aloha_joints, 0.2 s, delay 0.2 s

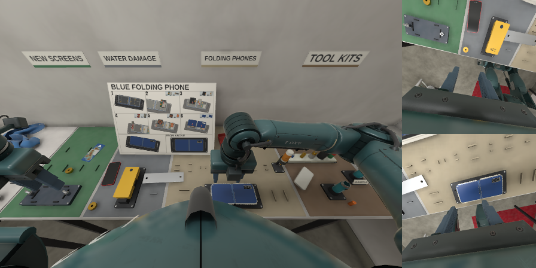R joints 71 32 -80 130 -103 100 95, 302 -81 956, 0 0 -100, 0 -100 0, 59. L joints 113 105 -101 138 95 -102 35, 250 383 1030, 0 0 -100, 1 -100 0, 46. Torso joints 427. Base. Head 0 46. Camera 110 0 1356, 69 0 -72, 0 -100 0
[1.968, 1.825, -1.759, 2.411, 1.655, -1.773, 0.613, 0.42, 1.233, 0.562, -1.389, 2.264, -1.791, 1.749, 1.658, 0.54, 0.427, 0.000, 0.000, 0.000, -0.001, 0.803]

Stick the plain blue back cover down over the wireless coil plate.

[1.969, 1.825, -1.757, 2.411, 1.657, -1.775, 0.613, 0.42, 1.268, 0.562, -1.403, 2.265, -1.763, 1.737, 1.667, 0.55, 0.426, 0.000, 0.000, 0.000, 0.001, 0.801]
